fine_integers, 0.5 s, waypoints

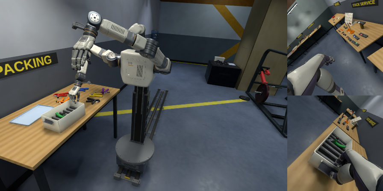R 274 -488 106, 0 0 -100, 100 -6 0, 5, tips 15 32 124, 15 61 125, 6 44 74, -10 40 66, -21 39 59. L 613 -124 565, 0 0 -100, -100 0 0, 96, tips 15 12 123, 21 -106 124, 4 -106 125, -13 -107 122, -28 -104 102. Base. Camera 1227 345 767, -87 -21 -44, -27 96 7
27427,-48826,10576,22855,21518,63,548,1515,3188,12432,1542,6112,12523,629,4361,7416,-1011,3998,6591,-2137,3930,5944,61308,-12365,56464,22213,-22206,4,9600,1504,1197,12309,2112,-10565,12424,396,-10618,12530,-1257,-10691,12154,-2817,-10436,10223,0,0,0

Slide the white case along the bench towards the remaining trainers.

23736,-48773,10564,22854,21537,62,448,1526,3164,12424,1472,5990,12478,624,4348,7411,-1006,4004,6585,-2108,3932,5947,61296,-12362,56475,22221,-22209,10,9600,1504,1197,12309,2112,-10565,12424,396,-10618,12530,-1257,-10691,12154,-2817,-10436,10223,0,0,0
